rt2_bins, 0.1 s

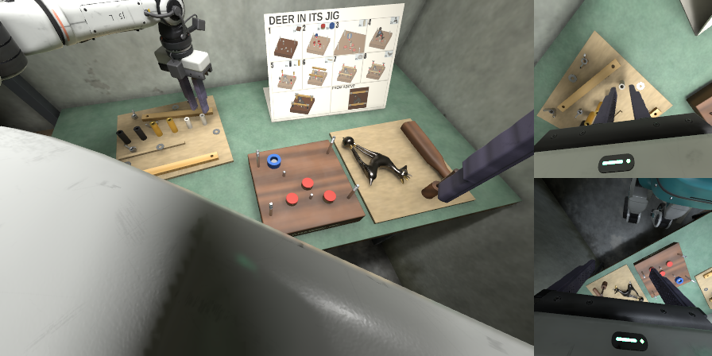R 323 -185 319, 0 0 -100, 0 100 0, 128. L 520 441 85, 0 -1 -100, 8 -100 1, 30. Base. Head 25 59. Camera 131 29 535, 46 22 -86, 42 -91 0

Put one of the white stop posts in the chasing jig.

0 128 128 128 128 128 128 0 128 129 126 128 128 128 196 128 128 128 128 128
